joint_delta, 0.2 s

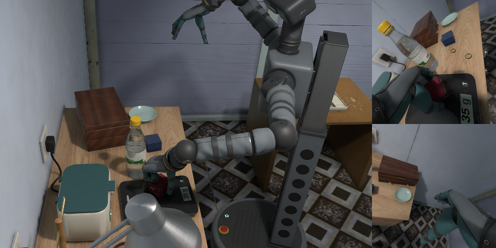R joints 125 26 -78 101 -90 102 -105, 406 -31 1105, 0 0 -100, 100 0 0, 96, tips 15 -12 123, 21 106 124, 4 106 125, -13 107 122, -28 104 102. L joints 56 100 -68 84 128 -55 -58, 362 479 842, 0 1 -100, -87 50 1, 61, tips 15 -9 124, 24 -85 125, 6 -85 125, -10 -40 64, -22 -39 58. Torso joints 622. Camera 122 1377 1712, 16 -81 -57, -97 -23 6

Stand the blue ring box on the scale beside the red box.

L503506511506495488510509t500507500i500493500m500493500r500500501l501500501
